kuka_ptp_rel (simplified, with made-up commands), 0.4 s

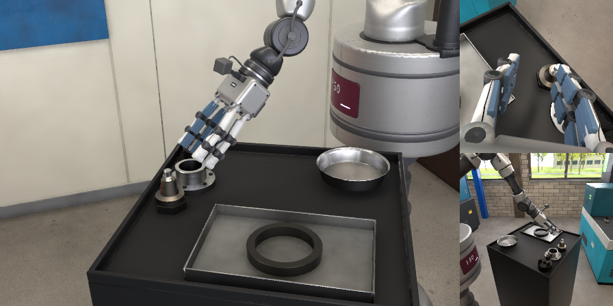R joints -32 47 108 -137 24 -24, 598 272 1138, 70 12 -70, 16 -99 0, 54. Torso joints 300. Camera 803 1175 1587, -25 -86 -45, -95 30 -4

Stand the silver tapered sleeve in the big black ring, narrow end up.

PTP_REL {A1 2.67, A2 4.41, A3 1.50, A4 -9.70, A5 14.36, A6 10.19}
